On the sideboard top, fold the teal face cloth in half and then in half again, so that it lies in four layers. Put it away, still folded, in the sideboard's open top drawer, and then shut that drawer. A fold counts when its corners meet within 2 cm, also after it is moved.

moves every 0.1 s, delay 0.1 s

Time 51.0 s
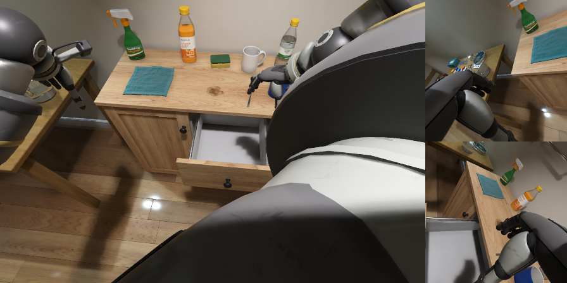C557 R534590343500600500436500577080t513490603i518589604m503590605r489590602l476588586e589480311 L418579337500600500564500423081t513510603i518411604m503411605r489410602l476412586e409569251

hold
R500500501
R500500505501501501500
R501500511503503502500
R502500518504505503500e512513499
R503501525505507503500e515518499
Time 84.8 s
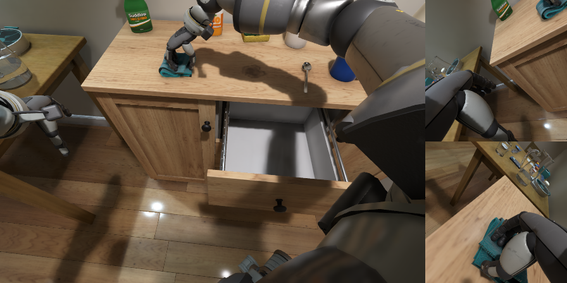C557 R478589377506600500400506506033t512517604i518562605m503562605r489563603l477565591e565542337 L425578308498600504537504407081t513510603i518411604m503411605r489410602l476412586e403570221

hold
Rt500502500i500499500m500499500r500497500l500497500
Rt500505500i500496500m500496500r500494500l500494500
hold
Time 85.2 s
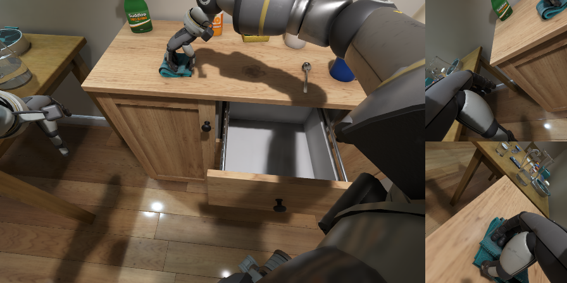C557 R478590377505600500400505506032t512517604i518562605m503562605r489562603l477563591e565543337 L425578309498600504537504407081t513510603i518411604m503411605r489410602l476412586e403570221

Rt500504500i500496500m500496500r500494500l500495500
Rt500504500i500496500m500496500r500494499l500495500
Rt500504500i500496500m500496500r500494499l500495500
Rt500504500i500496500m500496500r500494500l500495500
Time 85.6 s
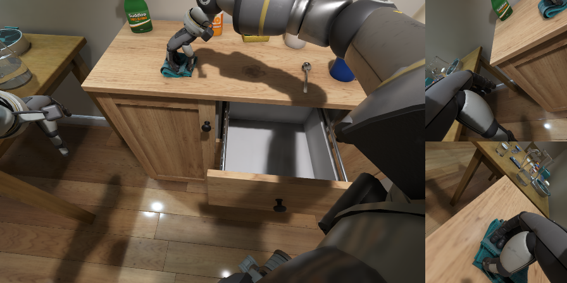C557 R478590377505600500400505506022t513523604i518557605m503557605r489555602l477556591e565543337 L425578309498600504537504407081t513510603i518411604m503411605r489410602l476412586e403570221

Rt500504500i500496500m500496501r500495500l500495500
Rt500504500i500496500m500496501r500495500l500495500
Rt500504500i500496500m500496500r500494500l500495500
Rt500504500i500495500m500495500r500494500l500495500
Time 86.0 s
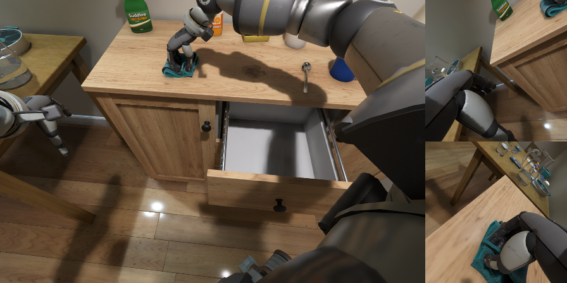C557 R478590377506600500400506506013t513527605i518553605m503552605r489549602l476550592e565543337 L425578309498600504537504407081t513510603i518411604m503411605r489410602l476412586e403570221

Rt500505500i500495500m500495500r501494500l500495500
Rt500505500i500495500m500495500r501494500l500495500
Rt500506500i500494500m500495500r500494500l501495500
Rt500507500i500494500m500494500l501495500
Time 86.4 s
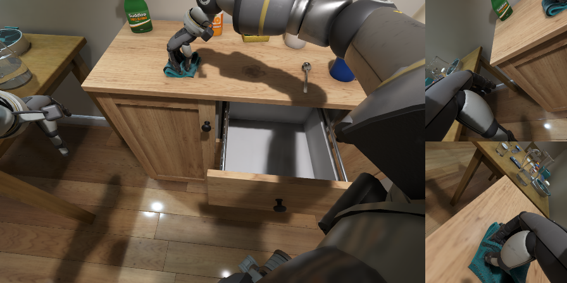C557 R478590377506600500400506506006t513530605i518549606m503548606r490542603l476544592e565543337 L425578309498600504537504407081t513510603i518411604m503411605r489410602l476412586e403570221

Rt500508499i500492499m500494499r500497499
Rt500504499i500491498m500493499
Rt500509497i499495498m501496498
Rt501516496i499492498m501495498
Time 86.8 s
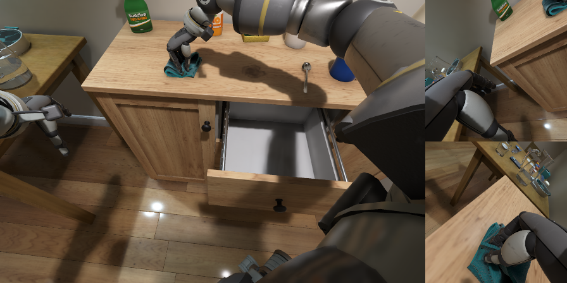C557 R478590377506600500400506506004t512528606i518545606m503544607r489538602l477540592e565543337 L425578309498600504537504407081t513510603i518411604m503411605r489410602l476412586e403570221

Rt502523494i499491497m501494497
Rt502526492i499489496m500493497
R500499500
R500496500
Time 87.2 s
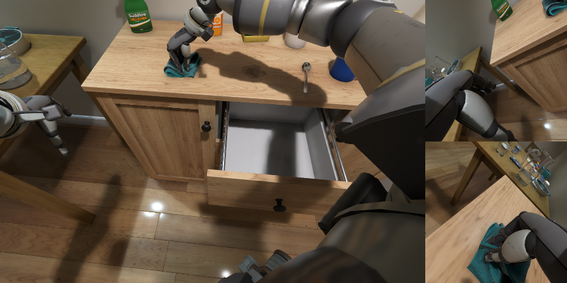C557 R478590377506600500400506506002t513530607i519545606m503545607r489538602l477540592e565543337 L425578309498600504537504407081t513510603i518411604m503411605r489410602l476412586e403570221

R500494500m501492496
R500494500t502525492i498487495
hold
hold
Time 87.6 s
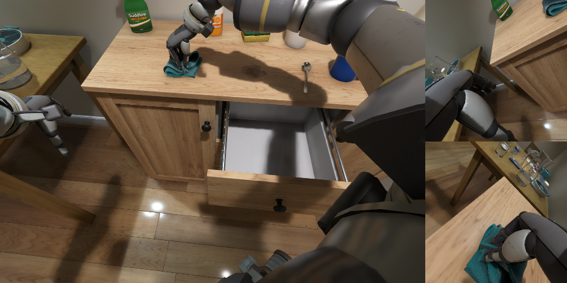C557 R478587377506600500400506506002t512531607i518546606m502545607r489538602l477540592e565542337 L425578308498600504537504407081t513510603i518411604m503411605r489410602l476412586e403570221

Rm501491496
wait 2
R499502500
R500504500
R501504500t502517495i500491497m502495497r500503500l499504501
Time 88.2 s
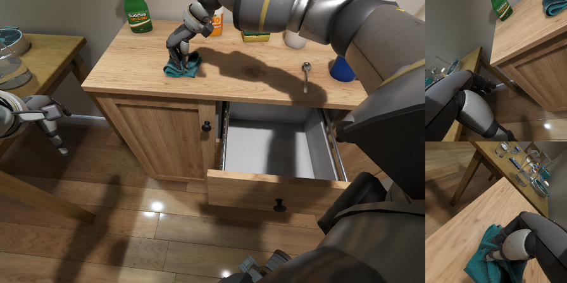C557 R478588377506600500400506506002t512531606i517546607m502545607r489539602l477540592e565542337 L425578309498600504537504407081t513510603i518411604m503411605r489410602l476412586e403570221

R502502500t501504498i501502500m502502498r500507500l499507501
R502501500t501495498i501506499m501508499r500516502l499512500
R502501500t501494498i500508499m500507498r500512501l500513500
Rt500493498i500506498m500506499r500508500l500508500
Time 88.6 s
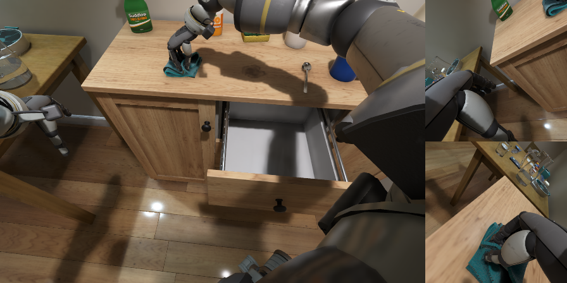C557 R479589377506600500400506506007t513530605i518550606m503550606r489549603l476549592e565542337 L425578309498600504537504407081t513510603i518411604m503411605r489410602l476412586e403570221

R501500500t500496499i500504498m500504499l501504500
Rt500499500m500501500r500501499
Ri499500500
Ri500499501
hold
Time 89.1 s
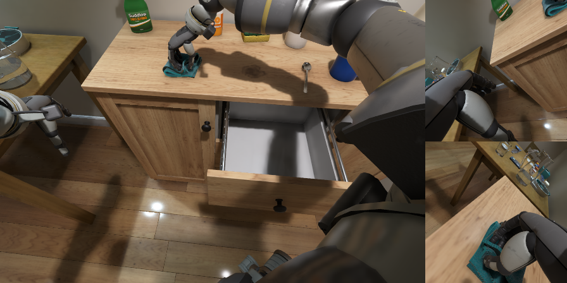C557 R479588377506600500400506506016t513525604i518555604m503554605r489553602l477555592e566542337 L425578308498600504537504407081t513510603i518411604m503411605r489410602l476412586e403570221

hold
R500498500
R500496500
R500495500
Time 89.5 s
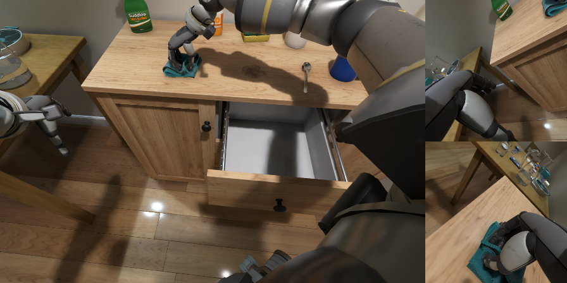C557 R479588377506600500400506506015t513525604i518554605m503553605r489553602l477555592e566542336 L425578308498600504537504407081t513510603i518411604m503411605r489410602l476412586e403570221

R500496500
hold
hold
Rt500502500i500499500m500499500r500498500l500497500
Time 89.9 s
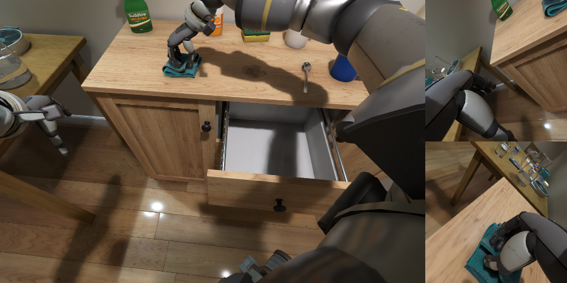C557 R479587377506600500400506506015t513525604i518554605m503553605r489554602l477555592e566542337 L425578309498600504537504407081t513510603i518411604m503411605r489410602l476412586e403570221

Rt500505500i500496500m500495500r500495500l500494500
hold
Rt500505500i500496500m500495500r500495500l500494499
Rt500505500i500496500m500495500r500495500l500494499
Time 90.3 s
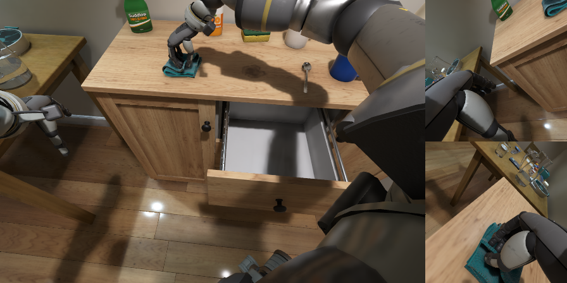C557 R479587377506600500400506506008t513529605i518550605m503549605r489549602l477549592e566542337 L425578308498600504537504407081t513510603i518411604m503411605r489410602l476412586e403570221

Rt500505500i500496500m500495500r500495500l500494500
Rt500505500i500495500m500495500r500495500l500495500
Rt500506500i500495500m500494500r500495500l500495500
Rt500507499i500494499m500494499r500495500
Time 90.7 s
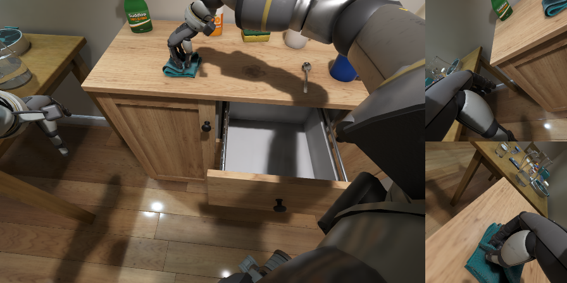C557 R479587377506600500400506506001t513532605i518547606m503545606r489543602l476542592e566542337 L425578308498600504537504407081t513510603i518411604m503411605r489410602l476412586e403570221

Rt500505499i499493499m501493499r500496500
Rt500504498i499492498
hold
Rt500512497i499496498m500495497
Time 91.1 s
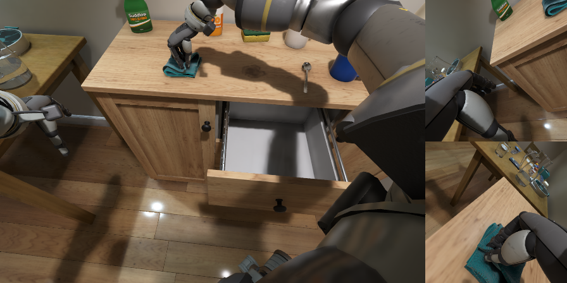C557 R479587377506600500400506506001t513529606i518544606m503542607r489539602l476540592e566542337 L425578308498600504537504407081t513510603i518411604m503411605r489410602l476412586e403570221

Rt501519495i499494498m500495497
Rt501525492i499492496m500494496
Rt502525492i499490496m501492496
hold
